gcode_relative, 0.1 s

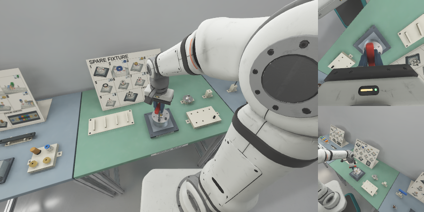R 384 148 1018, 0 0 -100, 33 94 0, 17. Camera 1 150 1489, 65 0 -76, 0 -100 0

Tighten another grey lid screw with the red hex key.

G91 G1 X0.4 Y0.3 Z-0.5 A0.1 B-0.2 C-12.4 S0.5
